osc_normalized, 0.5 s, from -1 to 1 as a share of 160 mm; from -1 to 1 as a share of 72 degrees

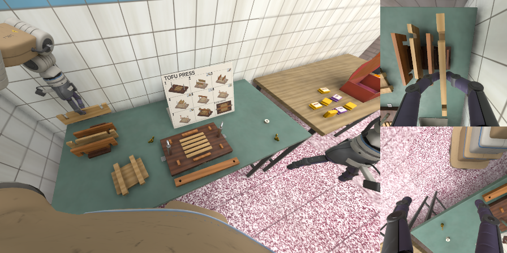R 329 -330 180, 0 0 -100, 0 100 0, 126, tips 0 -74 146, 0 74 147. L 397 616 156, 0 0 -100, 77 64 0, 6, tips 0 10 145, 0 -12 146. Base. Head 14 52. Camera 89 23 596, 60 15 -78, 25 -97 0

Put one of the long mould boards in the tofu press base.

[0.011, -0.015, -0.008, 0.002, 0.002, 0.000, -1.00, 0.000, 0.000, 0.000, 0.000, 0.000, 0.000, 0.012, -0.011, 0.005, 0.001, 0.002, 0.000, 1.00, 0.000, 0.000, 0.000, 0.000, 0.000, 0.000, 0.464, -0.462, 0.084, 0.000, 0.000]
